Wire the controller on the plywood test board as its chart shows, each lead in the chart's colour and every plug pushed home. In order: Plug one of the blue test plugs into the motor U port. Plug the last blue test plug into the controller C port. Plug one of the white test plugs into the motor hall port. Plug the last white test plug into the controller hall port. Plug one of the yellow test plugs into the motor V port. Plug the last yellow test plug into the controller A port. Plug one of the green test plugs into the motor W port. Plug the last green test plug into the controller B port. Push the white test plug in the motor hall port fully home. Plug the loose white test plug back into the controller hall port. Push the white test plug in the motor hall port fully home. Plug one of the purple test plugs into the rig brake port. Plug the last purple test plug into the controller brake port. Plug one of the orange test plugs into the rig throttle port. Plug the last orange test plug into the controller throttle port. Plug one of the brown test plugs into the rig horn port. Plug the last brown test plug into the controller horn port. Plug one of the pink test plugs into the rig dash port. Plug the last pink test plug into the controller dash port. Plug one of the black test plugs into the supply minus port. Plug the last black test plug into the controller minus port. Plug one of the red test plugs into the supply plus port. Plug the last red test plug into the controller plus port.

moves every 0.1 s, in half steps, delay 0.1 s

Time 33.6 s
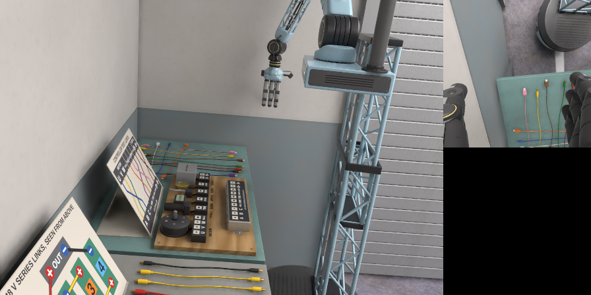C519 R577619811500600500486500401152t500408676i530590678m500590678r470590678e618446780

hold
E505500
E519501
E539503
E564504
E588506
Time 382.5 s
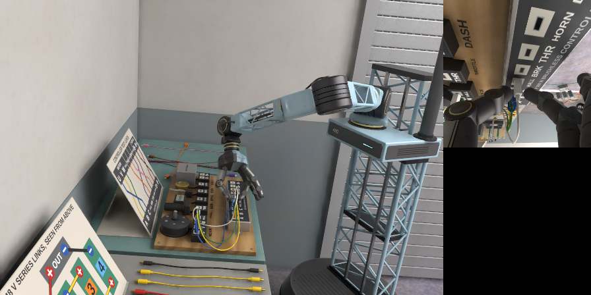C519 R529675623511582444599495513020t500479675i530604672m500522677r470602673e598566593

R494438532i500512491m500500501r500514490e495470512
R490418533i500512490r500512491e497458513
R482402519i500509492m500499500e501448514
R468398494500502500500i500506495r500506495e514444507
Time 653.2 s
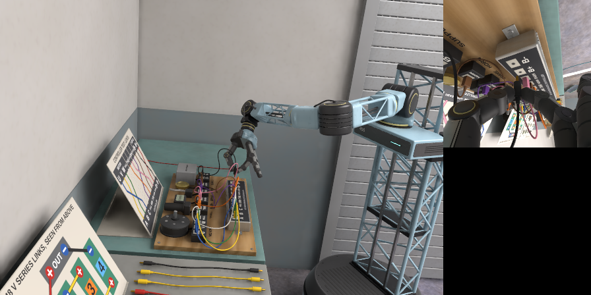C519 R531667674477577440589492455006t500485675i530604673m500514678r470607671e613592622

R499508498
hold
hold
hold
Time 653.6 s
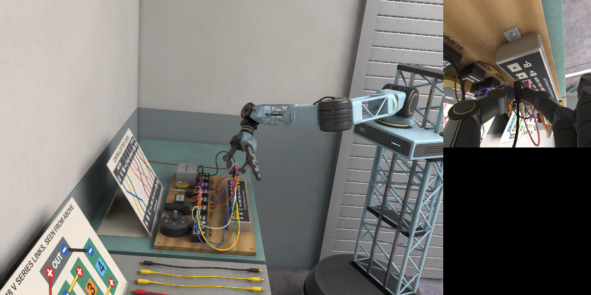C519 R530670673476577440589493455006t500485675i530604673m500514678r470607671e612589623

hold
hold
hold
hold
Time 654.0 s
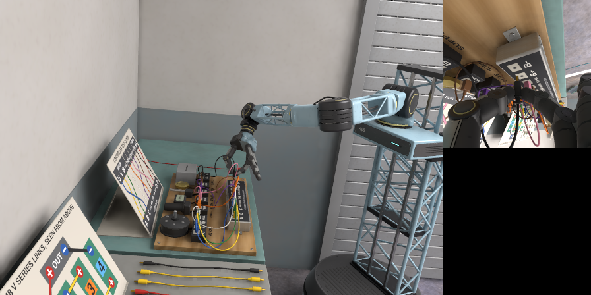C519 R530670673476577440589493455006t500485675i530604673m500514678r470607671e612589623

hold
hold
R499506502e497492503
R497512503502500501500e493486506
R497516503e495486505
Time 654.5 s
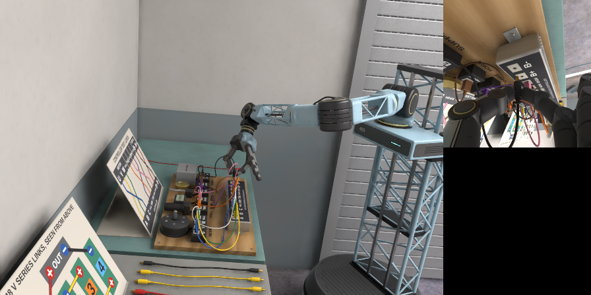C519 R530670674476577440589493455006t500485675i530604673m500514678r470607671e612588623

R498516501e493482504
R498512501
R498508501
R501508502
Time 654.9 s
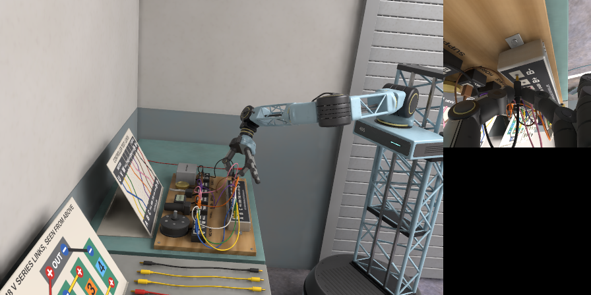C519 R529674674476577441589494455006t500485675i530604673m500514678r470607671e611585624

R502508501
R500506500
hold
hold
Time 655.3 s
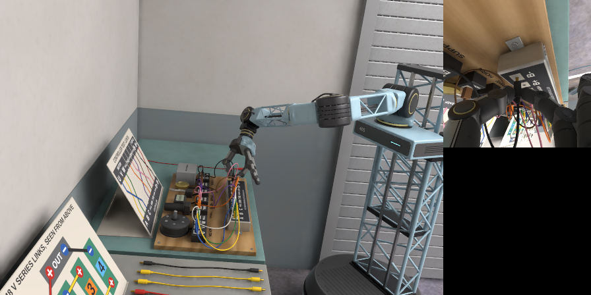C519 R530675674476577441589494455006t500485675i530604673m500514677r470607671e610586624

R500504500
hold
R500510500
R500518500
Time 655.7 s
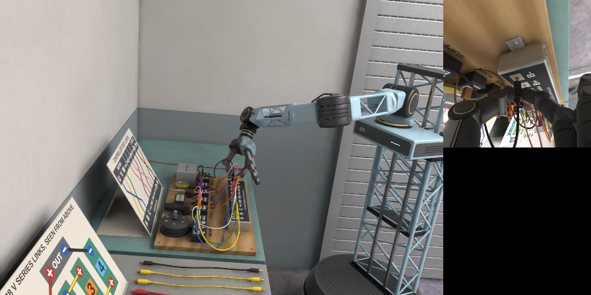C519 R530675674476577441589494455006t500485675i530604673m500514677r470607671e610586625

R500522500
R500522500
R499524498
R499522498
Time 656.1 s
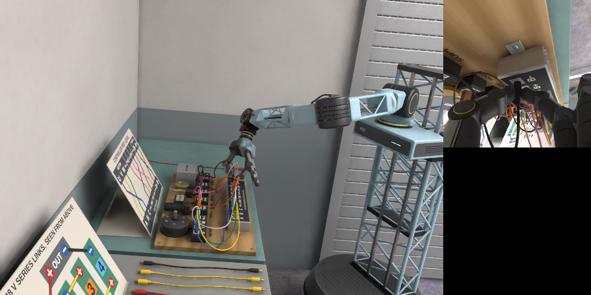C519 R530677674475577441589494455006t500486675i530604673m500515677r470607671e610587625

hold
hold
R501510498
R501500498
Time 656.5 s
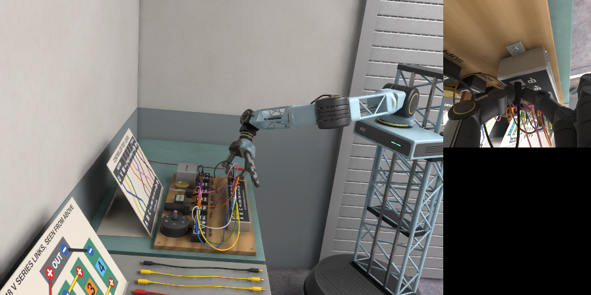C519 R529678674475577441589494455006t500486674i530604673m500515677r470607671e610587625

R499496498
R499494498
R499494498
R500494500
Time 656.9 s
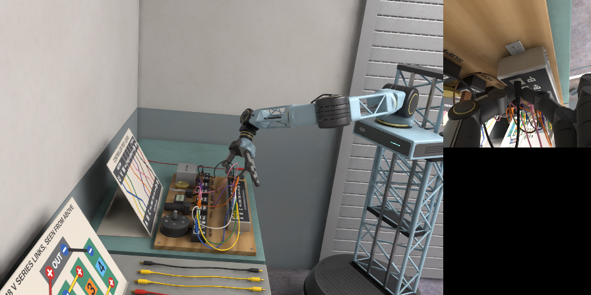C519 R529677674476577441589493455006t500485675i530604673m500515677r470607671e610587625

hold
hold
R500502500
R500508500
R500512500
